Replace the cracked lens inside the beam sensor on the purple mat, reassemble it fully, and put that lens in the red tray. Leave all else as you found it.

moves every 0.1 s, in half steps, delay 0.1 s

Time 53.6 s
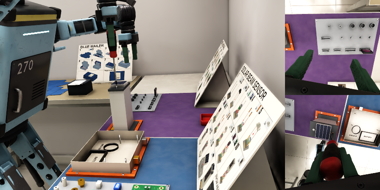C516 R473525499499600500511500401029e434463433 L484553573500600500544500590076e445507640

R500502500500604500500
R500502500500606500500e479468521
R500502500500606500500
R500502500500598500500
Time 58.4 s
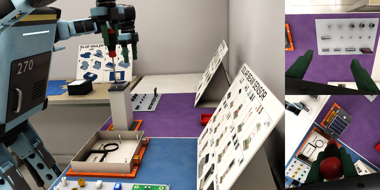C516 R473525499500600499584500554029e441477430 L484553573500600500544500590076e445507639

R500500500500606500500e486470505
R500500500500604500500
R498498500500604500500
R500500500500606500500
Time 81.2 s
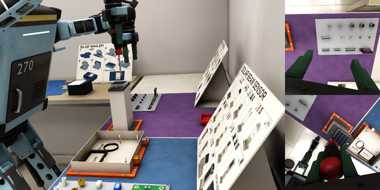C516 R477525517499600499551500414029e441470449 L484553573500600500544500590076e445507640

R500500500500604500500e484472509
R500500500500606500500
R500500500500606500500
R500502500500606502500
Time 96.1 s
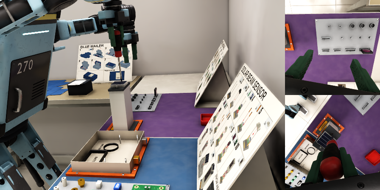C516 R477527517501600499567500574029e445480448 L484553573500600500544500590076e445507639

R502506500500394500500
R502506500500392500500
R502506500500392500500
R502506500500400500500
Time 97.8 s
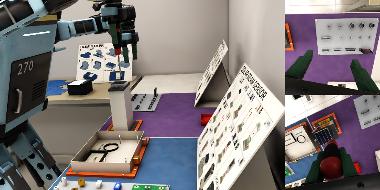C516 R477525517501600499546500589029e445480448 L484553573500600500544500590076e445507640

R500500500500604500500
R498500500500606500500e490476504
R498500500500606500500
R500500500500606500500
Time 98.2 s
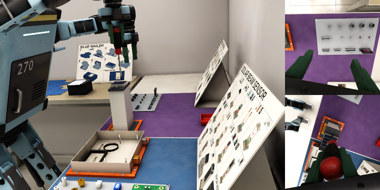C516 R477525517500600498593500537029e443476448 L484553573500600500544500590076e445507640

R500502500500606502500
R500498500500606500500
R500498500500606500500e486472507
R498500500500604500500
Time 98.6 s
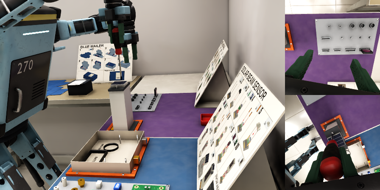C516 R477525517499600499591501458029e441472449 L484553573500600500544500590076e445507639

R500500500500604500500
R500500500500606500500
R500500500500606500500
R500500500500604500500
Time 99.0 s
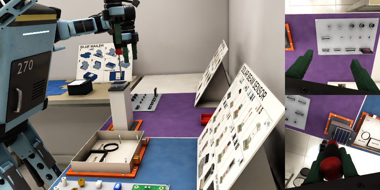C516 R477525517498600500533500406029e438466450 L484553573500600500544500590076e445507640

R500500500500606502500
R500500500500606502500e479470517
R500500500498604500500
R500502502498604500500
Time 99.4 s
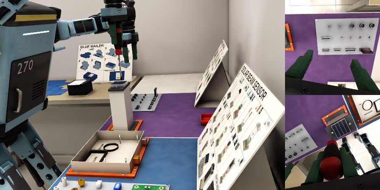C516 R477525517499600501446500416029e435461453 L484553573500600500544500590076e445507640

R500502502500600500500
R502504500500562500500
R500506498500520500500
R500510500
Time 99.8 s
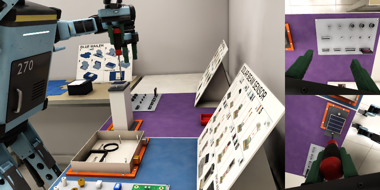C516 R477526517500600501405500467029e431456456 L484553573500600500544500590076e445507640

R500512500500492500500
R500510500500456500500
R500506500500416500500
R500506498500396500500
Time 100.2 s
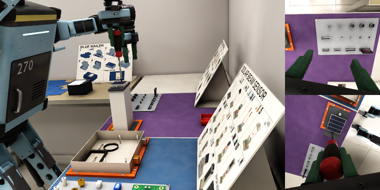C516 R477527517500600501407500462029e432457455 L484553573500600500544500590076e445507640

R500506498500392500500
R500506498500392500500
R502506498500394500500e517526489
R502506498500394500500
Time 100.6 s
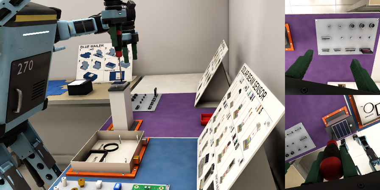C516 R477527517499600501460500408029e437464452 L484553573500600500544500590076e445507640

R502506498500392500500
R502506500500392500500
R502506500500392500500
R500506498502394500500e512520493
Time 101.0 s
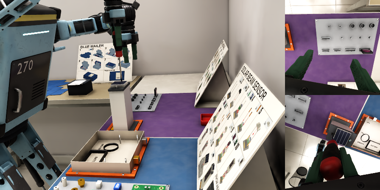C516 R477527517499600499547500412029e440469450 L484553573500600500544500590076e445507640

R500506498502394500500
R500506500500392500500
R502506500500392500500
R502506500500392500500
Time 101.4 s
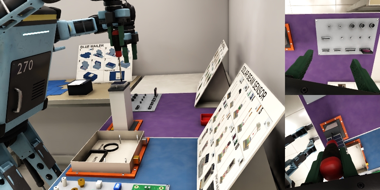C516 R477527517500600498596500473029e442474449 L484553573500600500544500590076e445507640

R502506500500392500500
R502506500500394500500e508518498
R502506500500392500500
R500506500500392500500
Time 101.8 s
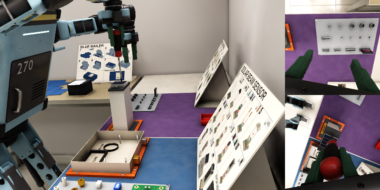C516 R477527517501600498586500551029e444478448 L484553573500600500544500590076e445507640

R500506500500392500500
R502506500500392500500
R502506500500394500500
R502506500500394500500e504514494
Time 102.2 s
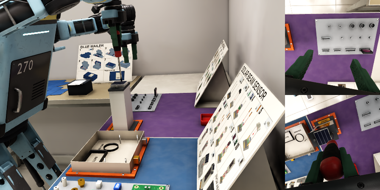C516 R477527517502600499522501598029e446482447 L484553573500600500544500590076e445507640

R502506500500400500500
R500506500500436500500
hold
hold
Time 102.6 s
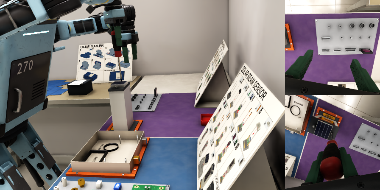C516 R477527517502600500457501591029e447485447 L484553573500600500544500590076e445507640

hold
R502496498
R502486498500506502500
R502484500500544500500
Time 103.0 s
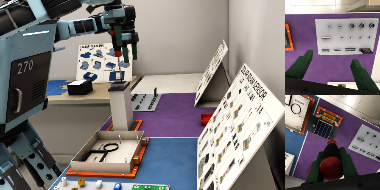C516 R477527517502600500457500590029e447485447 L484553573500600500544500590076e445507640

R500492500500584500500
R498498500500602500500
R500498500500606500500
R500498500500606500500e492478504
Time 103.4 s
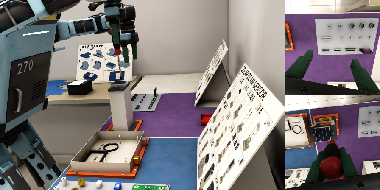C516 R477525517502600499508501600029e446482447 L484553573500600500544500590076e445507640

R500498500500604500500
R500498500500606500500
R500502500502604502500
R500500500500606500500e490478502 Le500498500
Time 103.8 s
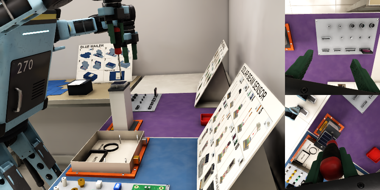C516 R477525517501600498583501555029e444478448 L484553573500600500544500590076e445507640

R500498498500606500500
R498500500500604500500
R498500500500604500500
R500500500500606500500
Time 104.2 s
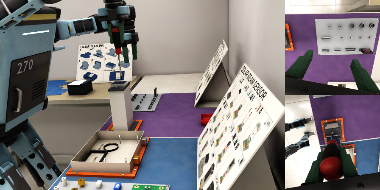C516 R477525517499600498598500478029e442474449 L484553573500600500544500590076e445507640

R500500502500606500500e486474507
R500500500500606502500
R500498500500606500500
R500500500500606500500
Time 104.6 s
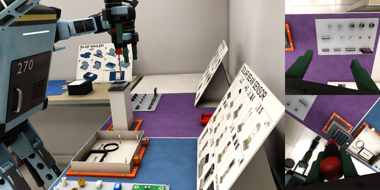C516 R477525517498600500551500414029e440469450 L484553574500600500544500590076e445507639

R498500500500604500500
R500500500500604500500e481470511
R500500502500606500500
R500500502500606502500
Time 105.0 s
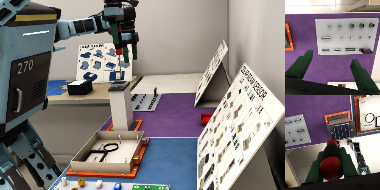C516 R477525517499600501473501404029e436463451 L484553573500600500544500590076e445507640

R500500500500606502500
R502502498498606500500
R500502500498598500500
R500504500500560500500
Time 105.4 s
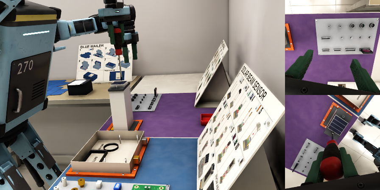C516 R477525517500600501412500453029e432458455 L484553573500600500544500590076e445507640

R500506500500520500500
R500510500e508510492
R500512500500492500500e515518489
R500508500500454500500
